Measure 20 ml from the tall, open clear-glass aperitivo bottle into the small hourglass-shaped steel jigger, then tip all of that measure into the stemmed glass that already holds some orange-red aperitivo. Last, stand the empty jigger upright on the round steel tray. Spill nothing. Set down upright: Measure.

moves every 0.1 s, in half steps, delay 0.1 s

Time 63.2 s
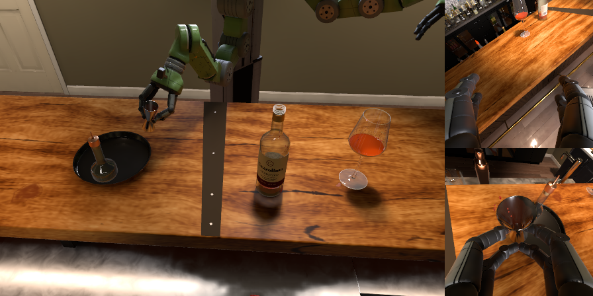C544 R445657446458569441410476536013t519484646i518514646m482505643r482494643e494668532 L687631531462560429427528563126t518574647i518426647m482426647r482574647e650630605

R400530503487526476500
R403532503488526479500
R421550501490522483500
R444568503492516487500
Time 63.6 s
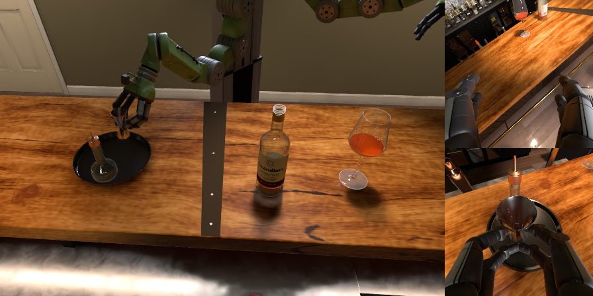C544 R423666446459571443417496555013t519484646i518514646m482505643r482494643e483668532 L687631531462560429427528563126t518574647i518426647m482426647r482574647e650630605

R472574502495508494500
R493570503
R502552504
R502534504
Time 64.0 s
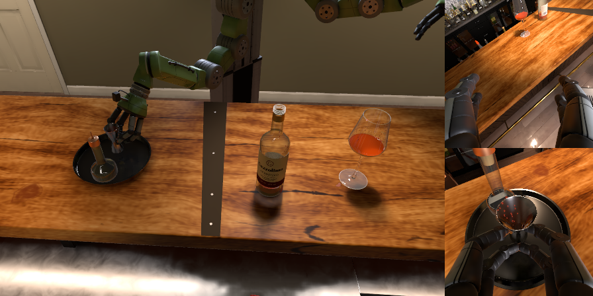C544 R419679446459571443419500558013t519484646i518514646m482505643r482494643e484672535 L687631531462560429427528563126t518574647i518426647m482426647r482574647e650630604

R500518503
R500516503
hold
hold
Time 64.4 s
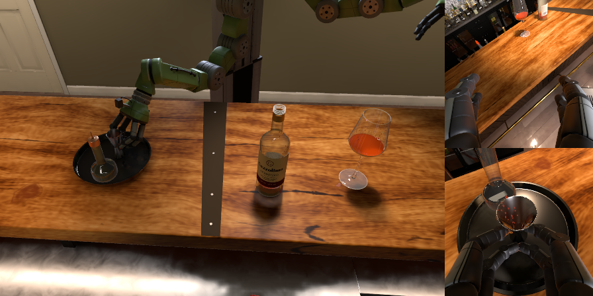C544 R419684446459571443419500558013t519484646i518514646m482505643r482494643e485675537 L687631531462560429427528563126t518574647i518426647m482426647r482574647e650630605

hold
hold
hold
R503498502
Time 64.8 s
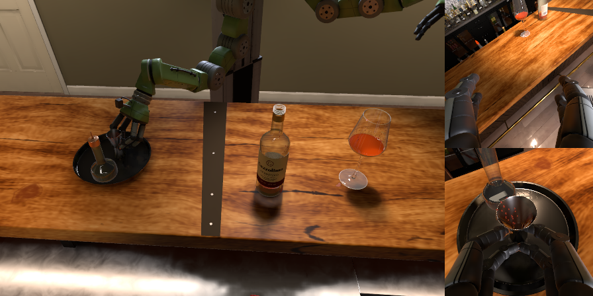C544 R419684446459571443419500558013t519484646i518514646m482505643r482494643e485675537 L687631531462560429427528563126t518574647i518426647m482426647r482574647e650630604

hold
hold
hold
Rt500510496i500486494m500491496r500509496
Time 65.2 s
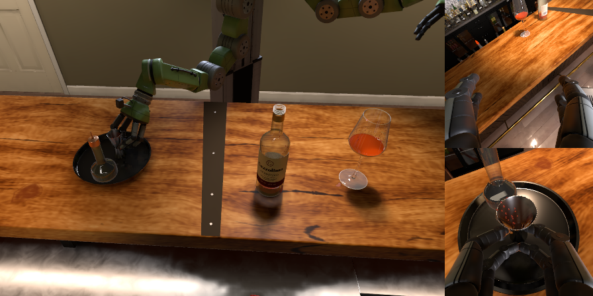C544 R419684446459571443419500558013t519484646i518514646m482505643r482494643e485675537 L687631531462560429427528563126t518574647i518426647m482426647r482574647e650630604

Rt500501500i500499500m500499500r500501500
Rt500499500i500501500m500501500r500499500
Rt500498500i500501500m500501500r500498500
Rt500498499i500501499m500502499
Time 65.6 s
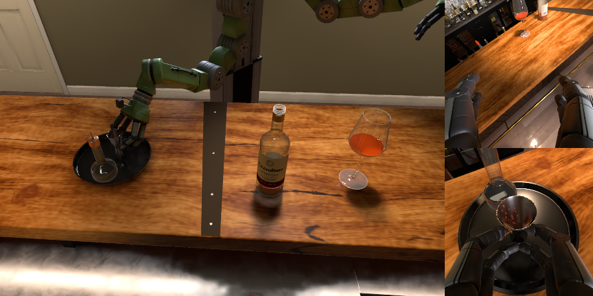C544 R420683446459571443419500558017t519483647i518516646m482507644r482493644e485675537 L687631531462560429427528563126t518574647i518426647m482426647r482574647e650630605

Rt500498500i500502500m500502500r500498500
Rt500492500i500509500m500513501r500488501
Rt500491500i500510500m500516502r500484502
Rt499494500i500508500m500515502r500485502
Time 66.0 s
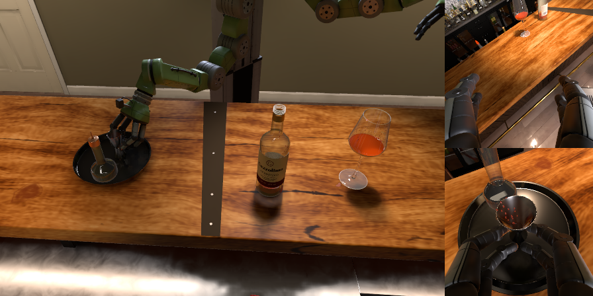C544 R419684446459571443419500558026t519477646i518520646m482513644r482487644e485675537 L687631531462560429427528563126t518574647i518426647m482426647r482574647e650630605

Rm500510502r500490502
hold
hold
R503494507
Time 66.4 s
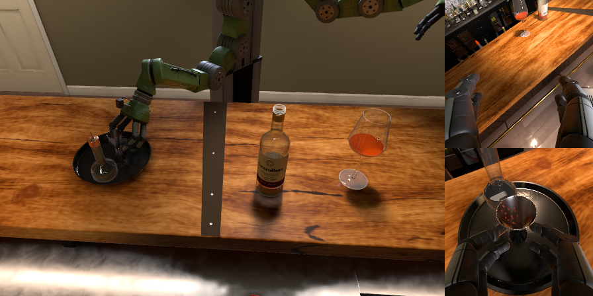C544 R419684446459571443419500558036t518473646i518526646m482525646r482475646e485675537 L687631531462560429427528563126t518574647i518426647m482426647r482574647e650630605

R509482516
R516468526
R520458534
R524446536
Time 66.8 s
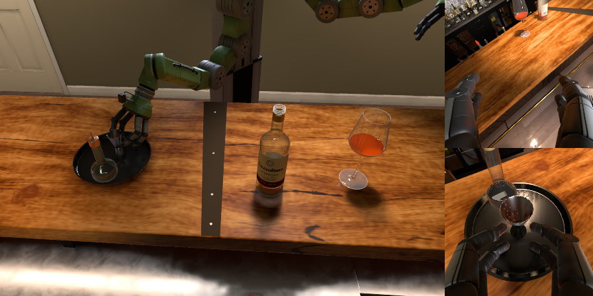C544 R422679449459570442419500558036t518473646i518526646m482526646r482474646e486675538 L687631531462560429427528563126t518574647i518426647m482426647r482574647e650630604

R524436539
R525428537
R524422536
R522426532
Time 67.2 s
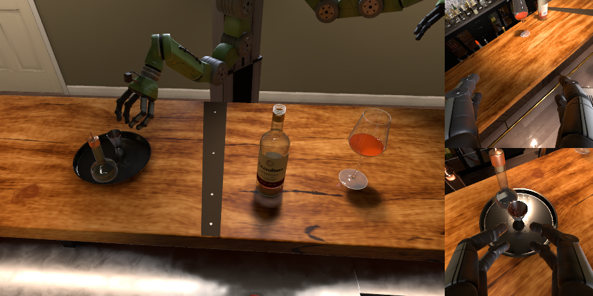C544 R427666456458570442419500558036t518473646i518526646m482526646r482474646e488672540 L687631531462560429427528563126t518574647i518426647m482426647r482574647e650630604

R515438527
R509458518
R503480509
R500494503
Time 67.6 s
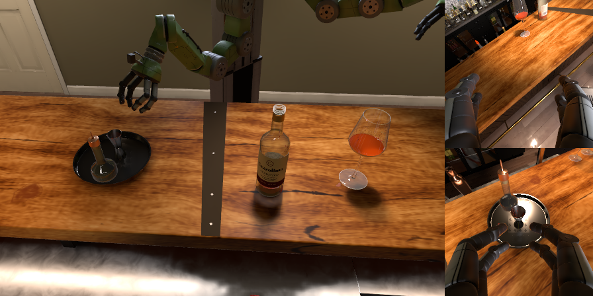C544 R430655461459570442419500558036t518473646i518526646m482526646r482474646e487666540 L687631531462560429427528563126t518574647i518426647m482426647r482574647e650630604

R499498502
hold
hold
hold
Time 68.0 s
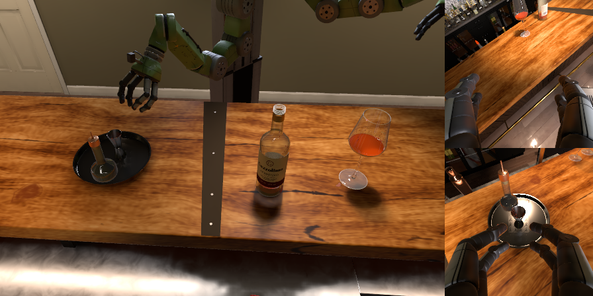C544 R430655461459571443419500558036t518473646i518526646m482526646r482474646e487666540 L687631531462560429427528563126t518574647i518426647m482426647r482574647e650630604

hold
hold
hold
hold
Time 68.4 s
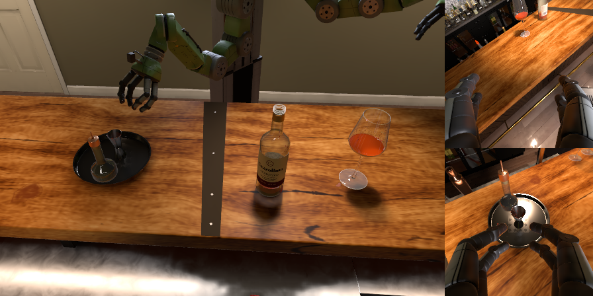C544 R430655461459571443419500558036t518473646i518526646m482526646r482474646e487666540 L687631531462560429427528563126t518574647i518426647m482426647r482574647e650630604

hold
hold
hold
hold
